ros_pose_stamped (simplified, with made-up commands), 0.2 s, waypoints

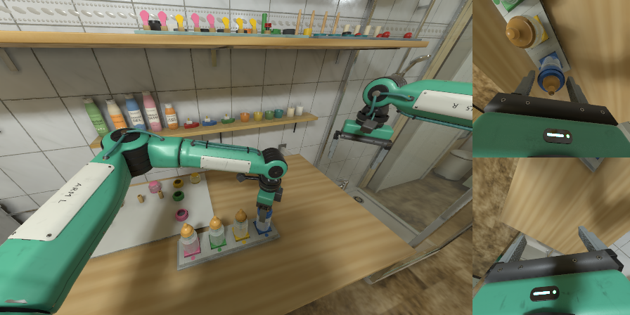R 581 -364 1168, 0 0 -100, 47 88 0, 110. L 515 -92 987, 0 0 -100, 94 -34 0, 66. Base. Camera 145 0 1458, 83 2 -55, 3 -100 0
right_pose: {position: {x: 0.5810, y: -0.3641, z: 1.1679}, orientation: {x: -0.242, y: -0.970, z: -0.001, w: 0.001}}
right_gripper: {position: 0.1100}
left_pose: {position: {x: 0.5151, y: -0.0924, z: 0.9867}, orientation: {x: -0.819, y: -0.574, z: -0.002, w: 0.002}}
left_gripper: {position: 0.0661}
base: {forward: 0.0000, left: 0.0000, turn_left: 0.000}

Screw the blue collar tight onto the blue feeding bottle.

right_pose: {position: {x: 0.5807, y: -0.3641, z: 1.1675}, orientation: {x: -0.242, y: -0.970, z: 0.000, w: 0.001}}
left_pose: {position: {x: 0.5152, y: -0.0924, z: 0.9867}, orientation: {x: -0.672, y: -0.741, z: -0.001, w: 0.003}}
base: {forward: 0.0003, left: 0.0000, turn_left: 0.000}
